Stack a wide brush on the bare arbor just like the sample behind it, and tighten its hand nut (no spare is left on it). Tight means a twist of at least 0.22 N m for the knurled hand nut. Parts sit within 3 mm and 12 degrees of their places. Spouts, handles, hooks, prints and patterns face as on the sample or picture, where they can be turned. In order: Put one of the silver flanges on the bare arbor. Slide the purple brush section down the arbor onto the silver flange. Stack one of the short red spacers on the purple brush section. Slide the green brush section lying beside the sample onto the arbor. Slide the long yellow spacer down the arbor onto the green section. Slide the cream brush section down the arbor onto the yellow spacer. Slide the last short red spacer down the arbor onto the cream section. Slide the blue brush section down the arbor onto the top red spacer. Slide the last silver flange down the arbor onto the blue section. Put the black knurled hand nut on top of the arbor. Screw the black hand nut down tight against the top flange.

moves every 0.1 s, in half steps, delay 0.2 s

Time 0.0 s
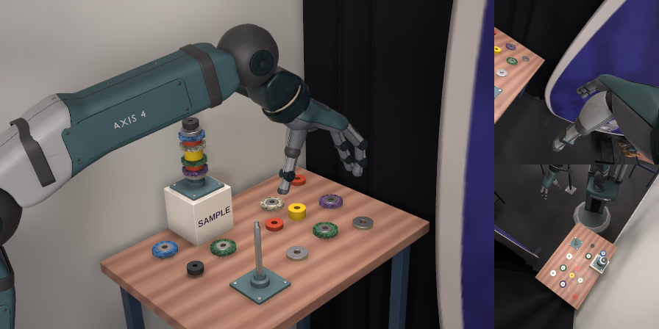C527 R519615465499600501589500546096t515488623i521606624m504606625e421588408

hold
B500500505
B500500518
B500500536
R499500502 B500500553
B500500564
R498500500 B500500570
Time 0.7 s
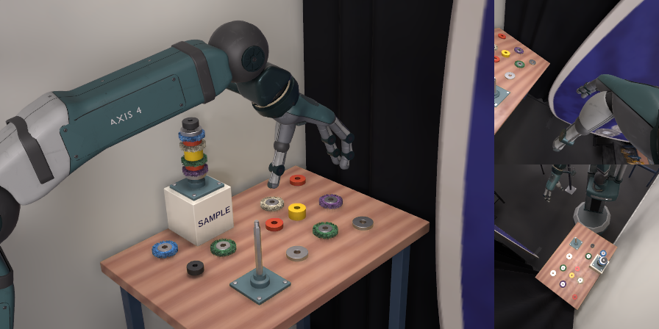C527 R514615472499600501585500552096t515488623i521606624m504606625e420588409

B500500569
B500500563
B500500552
B500500537
R502500500 B500500519
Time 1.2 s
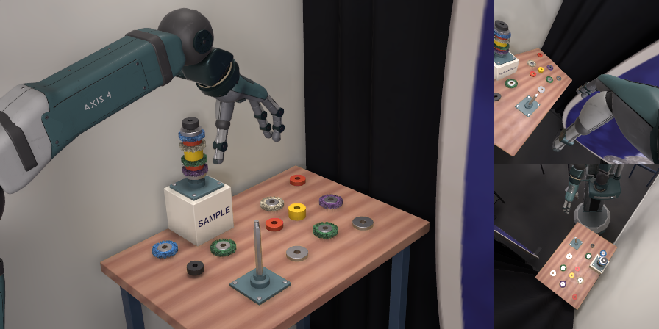C527 R491615496499600501571500571096t515488623i521606624m504606625e415588412

B505500505
R502500500 B517500499
B532500499
B546500500
B556500500
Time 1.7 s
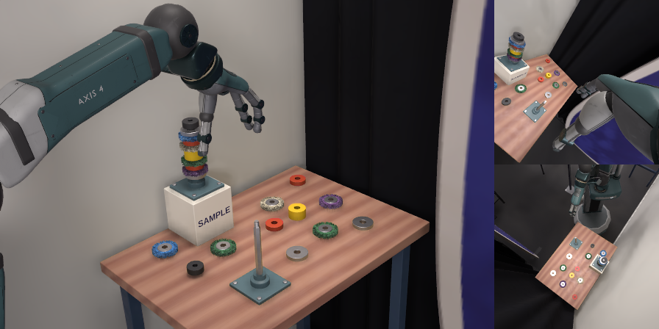C527 R486614504499600501567500574096t515488623i521606624m504606625e413588415

B560500500
B561500500
B557500500
B549500500
B536500500
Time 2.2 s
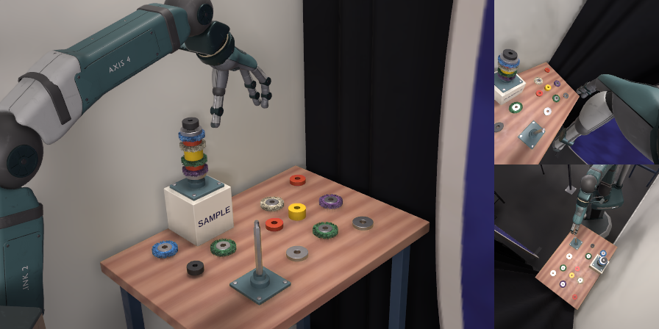C527 R490615531499600500567500574096t515488623i521606624m504606625e417588443

B521500500
hold
hold
hold
hold
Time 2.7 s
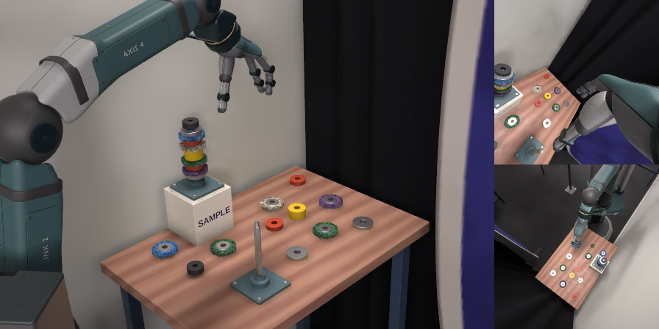C527 R493615547499600500567500574096t515488623i521606624m504606625e420588459

hold
hold
hold
R500490500e500490500
R500474500e500474500
R500460500e500460500
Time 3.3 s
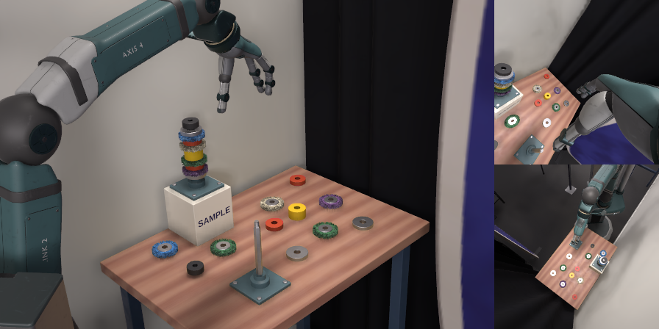C527 R492614546499600500567500574096t515488623i521606624m504606625e420588458

R500458500e500456500
R500462500e500460500
R500476500e500474500
R500492500
hold
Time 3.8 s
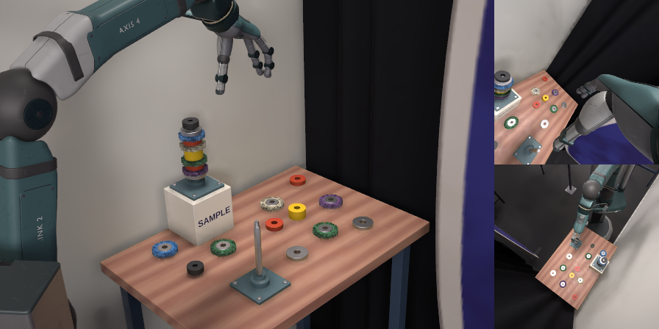C527 R492606546499600500567500574096t515488623i521606624m504606625e420579459

hold
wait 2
Rm500498500
Ri498500500m500481499
Ri496500500m500456485
Ri495500500m501444462
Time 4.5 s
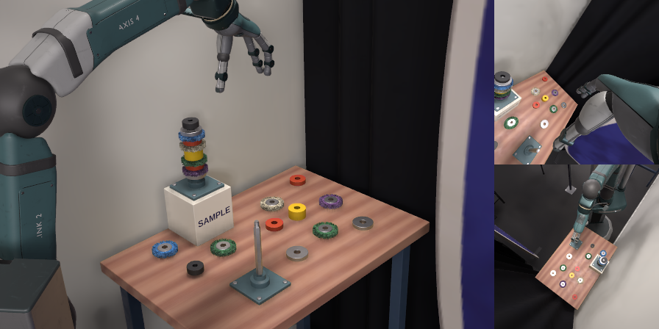C527 R492605546499600500567500574096t515488623i521606624m504605625e420578458

Rm502458456
Ri498500500m502481468
hold
Rm500499493
Rt500501500i499499500m500500495
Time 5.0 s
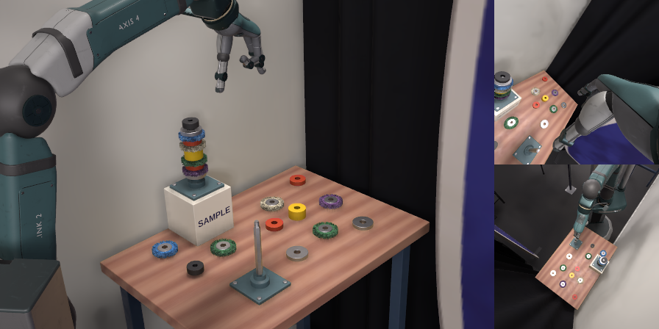C527 R492605546499600500567500574071t515488623i516604624m506544580e420578458

R509500504500502502500t500511501i499489501
R524500513502506501500t500514501
R545504525505512503500t500514499i500485496
R563510533506518507500t500511493i500487489
R577522540508520506500t500510489i500492492
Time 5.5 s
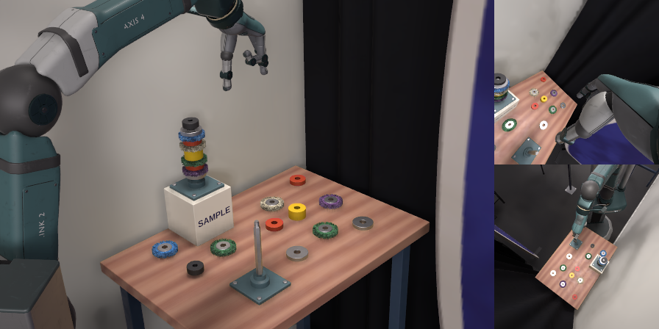C527 R494605547499600501569500573058t515497624i515596625m506544574e421578460

R587536546510522506500t500504494i500496492
R586552544510520506500t499504493i500498495
R581564541508518506500t500503499i501497499
R575574538507516504500t500508498i501494500m500500497
R570580535509514502500t500501497i500500499m501500500
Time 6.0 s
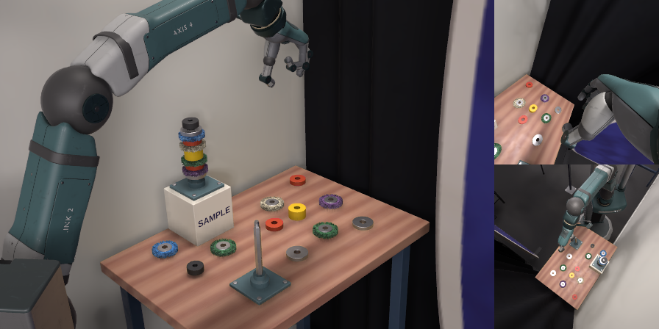C527 R515613559493599509581501559036t515511614i515581613m506544574e435584473

R565584532507512503500t500499497m500500501
R563586531507512503500
R561590531507510503500
R556592528506510501500
R551594525506510501500
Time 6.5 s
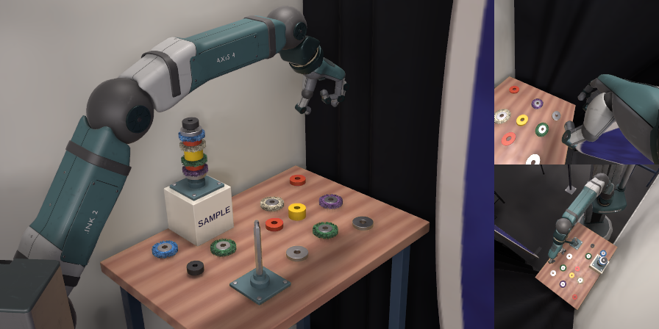C527 R531632568491598515587501549034t515513611i515581612m506544574e448593483

R549596524506510501500
R544600523506508501500
R542602521504508501500
R539602520505508503500
R537604518507508503500
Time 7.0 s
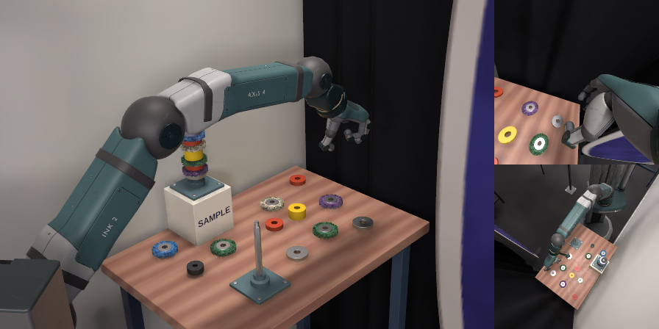C527 R544657575491597520591500542035t515513611i515581612m506544575e458603490

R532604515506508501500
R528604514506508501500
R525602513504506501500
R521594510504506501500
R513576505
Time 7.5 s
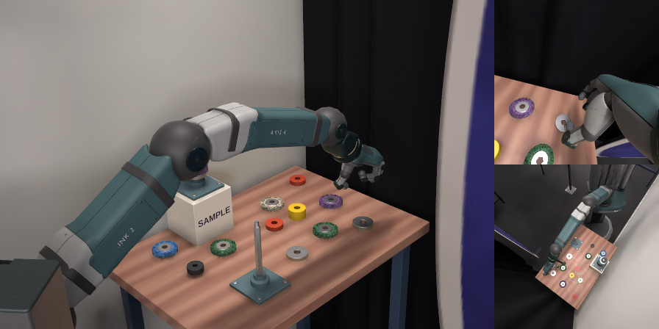C527 R553687580490596526594500535035t515513611i515581612m506544575e466617496

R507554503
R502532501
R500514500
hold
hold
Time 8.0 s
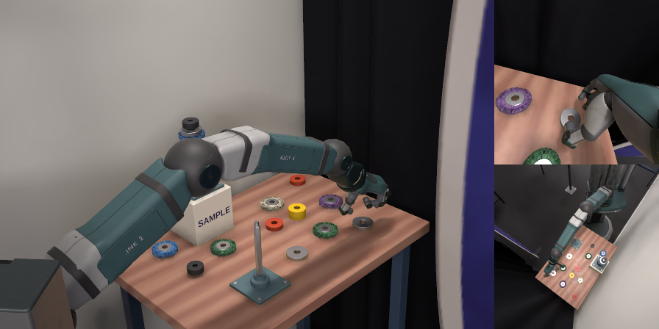C527 R556702582490596528594500533035t515513611i515581612m506544575e470626500

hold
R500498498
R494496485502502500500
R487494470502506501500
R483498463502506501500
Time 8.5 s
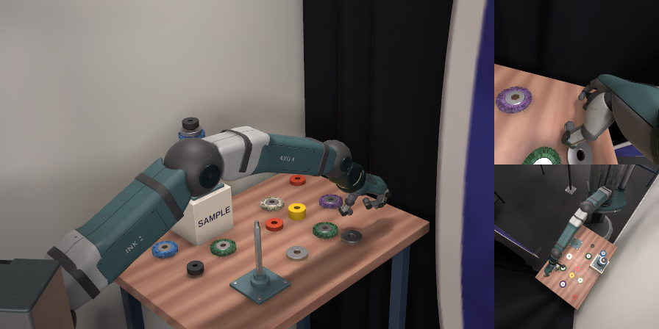C527 R556702581490596528594500533035t515513611i515581612m506544575e470626499

R484504467502504501500
R491506479
R498502492500502500500
hold
R500500500500500500500
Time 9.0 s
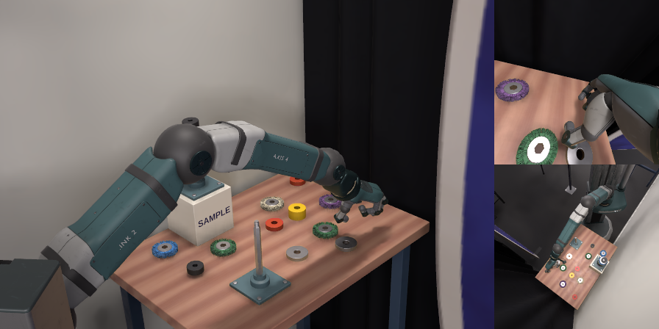C527 R552702574491595530596500529035t515513611i515581612m506544575e468618496

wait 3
R496496493502504501500
R490492484507508503500
R479486472511512502500
R473482461513514503500
R467486454513516503500
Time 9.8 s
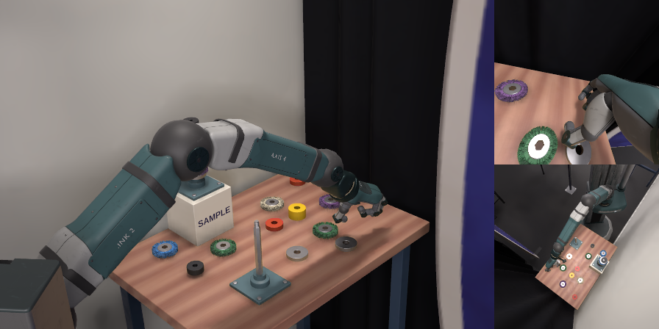C527 R551701572491594533597500525035t515513611i515581612m506544575e467616494

R466494452513516503500
R473506463511514504500
R484514475509510502500
R493512487
hold
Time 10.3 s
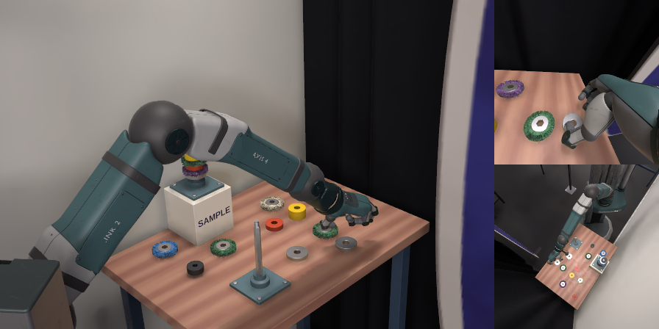C527 R544699562495589545599500512035t515513611i515581612m506544575e461604488

hold
hold
hold
R500514500
R500526500
R500534500
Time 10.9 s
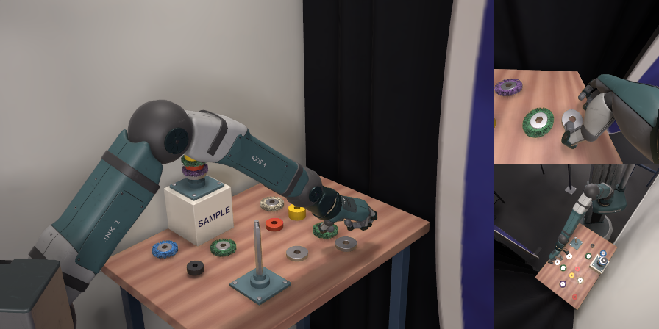C527 R543701561495589545599500511035t515513611i515581612m506544575e461604487

R502532501
R500530500
R500524500
R500516500
R500514500
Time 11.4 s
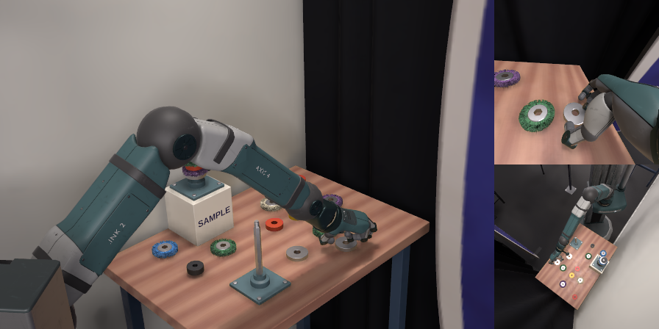C527 R543709561495589545599500511035t515513611i515581612m506544575e463607489

hold
hold
hold
R500508500t501505496i501495496
R500510500
hold
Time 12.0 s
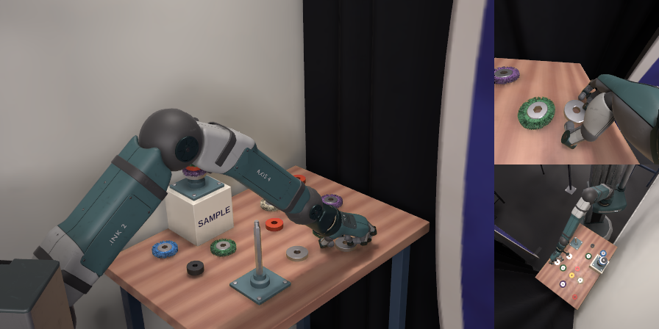C527 R543710561495589545599500511034t516513610i515581611m506544575e464609490

R502504500t500505499i500497499
Rt499502500i500498500
Rt499505499i500495499m500500498
Rt500508498i501492498m500500497
Rt500509498i501491497m500500497
Rt500509498m500500497
R500498500m500500497
R500486500i501491498m500500497
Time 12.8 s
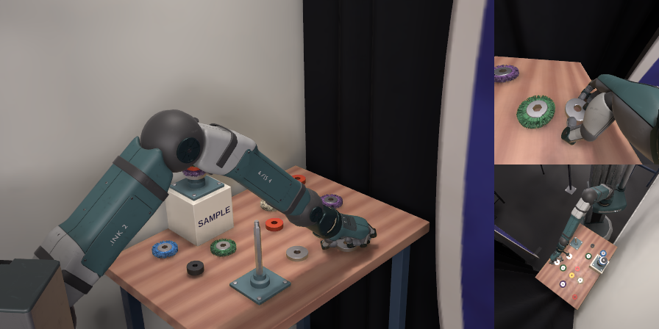C527 R544712561495589545599500511026t517519606i516575607m506544572e465609490

R498466499m500500497
R490440494
R483424488m500500497
R471412480
R461406474m500500497
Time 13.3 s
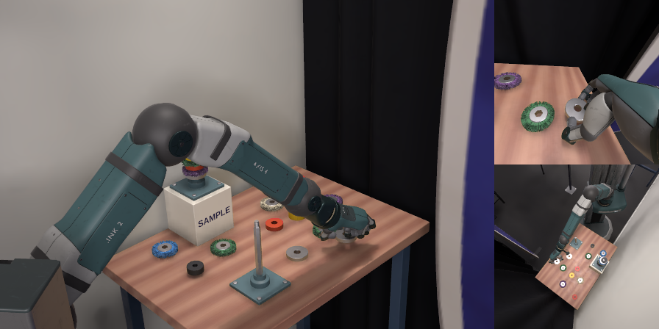C527 R542703560495589545599500511025t517519607i516576608m506544567e462606488

R449408467
R440414463498498500500
R433422458m500501498
R430426457
R423436452498498500500
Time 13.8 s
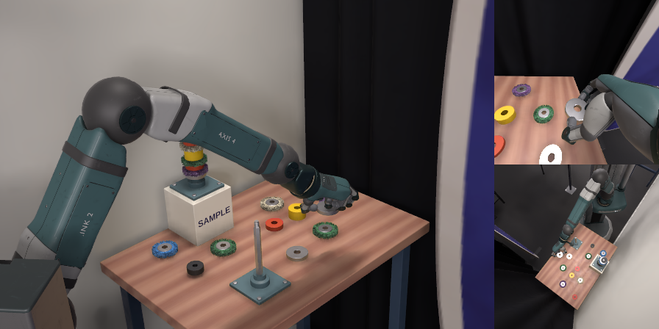C527 R530681552495589545599500512025t517519607i516576608m506544564e448590477

R419444451
R414462446
R411478445500498502500
R416498450
R426512456
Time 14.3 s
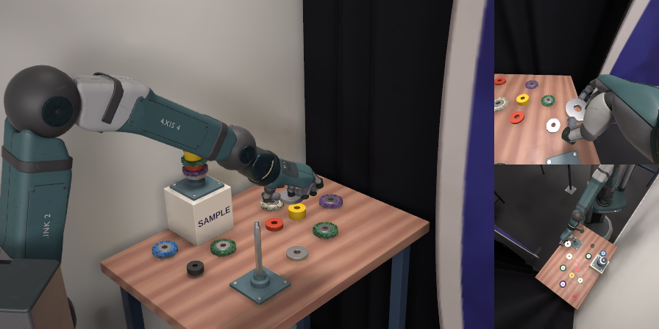C527 R513667540495589545599499513026t517519607i516576608m506545563e427579462

R443516466498498500500
R460512476498498500500
R478506487
hold
hold
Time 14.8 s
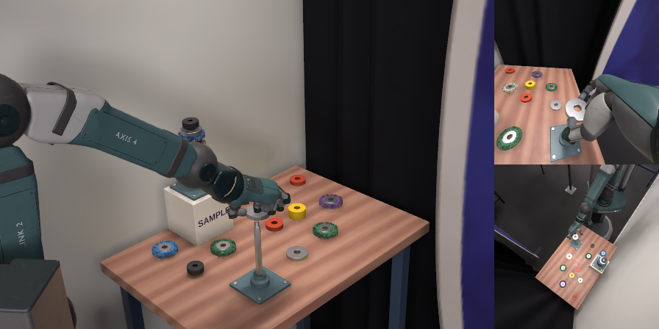C527 R495669529494589545599500514026t517519607i516576608m506545563e413577451

hold
hold
R499506502
R497514503
R499520502500500500500
R500518502
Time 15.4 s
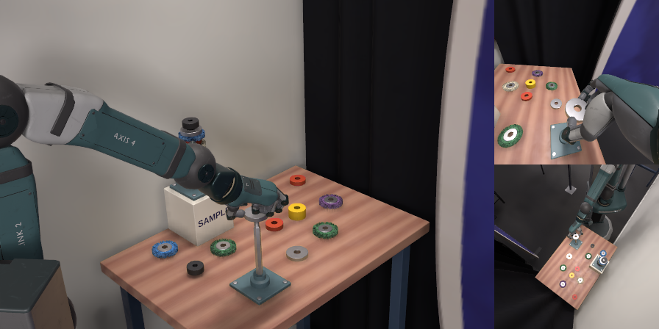C527 R495670529493589545599500514026t517519607i516576608m506545563e413577451

R500518500
R500518500
R500518498
R500520500
R500524500
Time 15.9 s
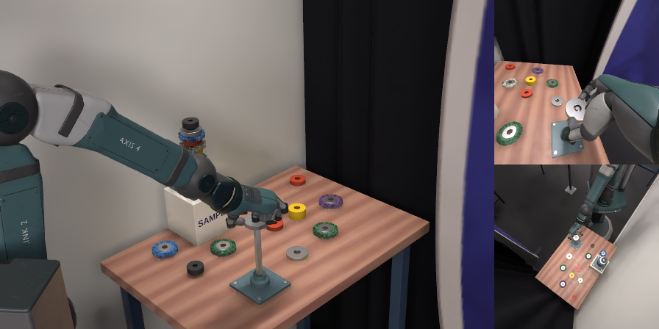C527 R495675529493589545599500515026t517519607i516576608m506545563e415577453

R498528500
R500536500
R500548498
R500560500
R500566500
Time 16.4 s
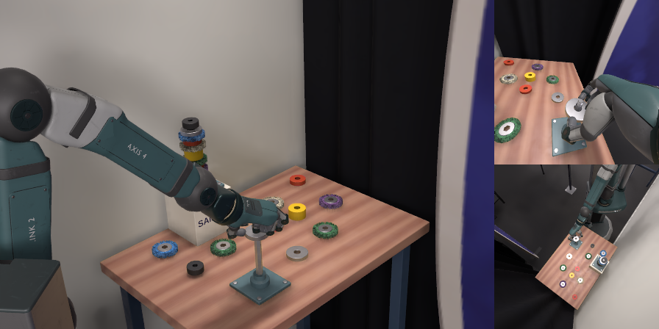C527 R495681529493589545599500515026t516519607i516576608m506545563e420578456

R500564500
R500560498
R500546498
R500534498
R500524500
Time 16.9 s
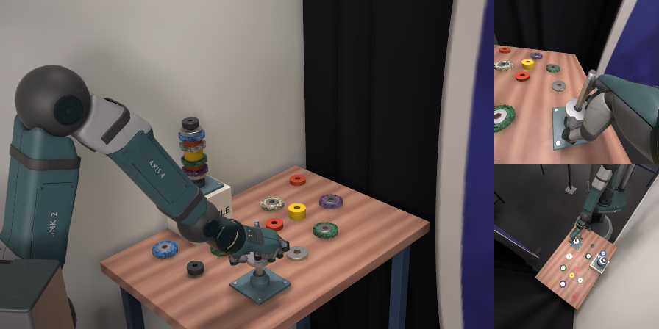C527 R495697529493589545599500515026t516519607i516576608m506545563e431581465

R500518500
hold
hold
hold
R500502500t501508498
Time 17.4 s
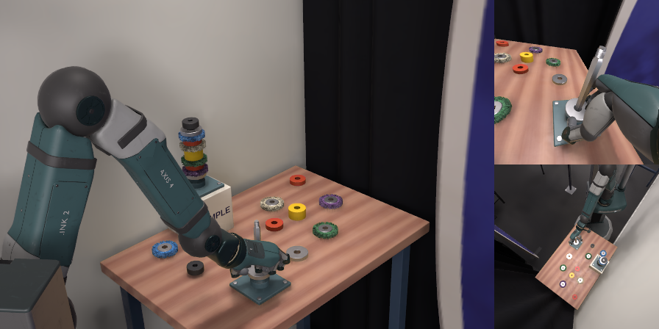C527 R495704529493589545599500515026t516519607i516576608m506545563e435583469

Rt501507501i500494504m500500501
Rt501498512i499506514m500499503
Rt499484518i497521517m500499506
Rt496474514i498532508m500500506
Rt496474505i501520502m500500506
Rt500484499m500500506
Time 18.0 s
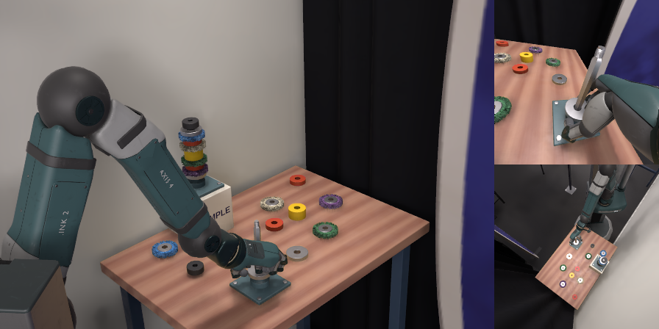C527 R495704529493589545599500515033t518516618i514584622m506544566e435583469

Rt501492499i502501500
Rt501497500
Rt500498500i500501500m500500502
Rt500499500m500500502
R500496500t500510501i500487502m500500501
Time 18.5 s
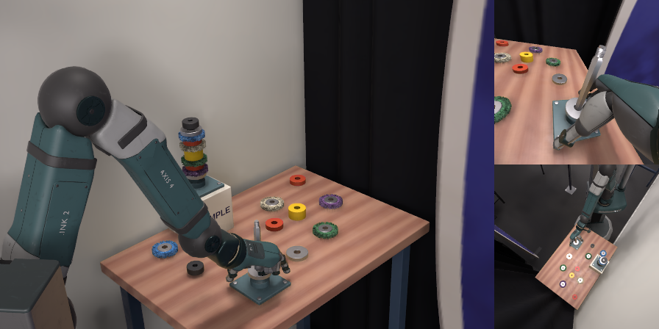C527 R495704529493589545599500515070t515489623i515605624m506544573e435583469

R498482500t500511501i500488502
R498464500t500514501i500487501
R500438500t500505501i500496501m500500499
R500418500t500517501i500482501m500500497
R500402500t500505500i500495500m500500499
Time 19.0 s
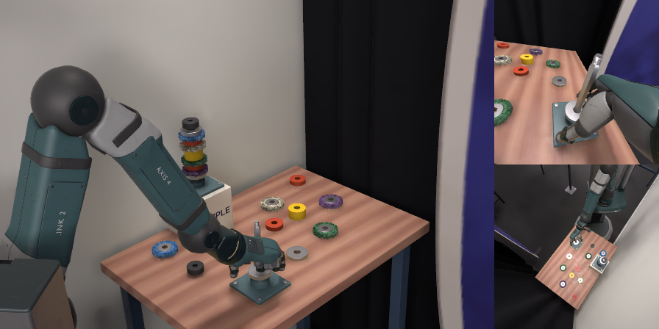C527 R495700529493589545599500515054t515500625i515593626m506544575e433582467

R500394502t501518499i501483499m500500498
R500398502t500495499i500507499m500500502
R500410502
R501430504
R507448513502500500500
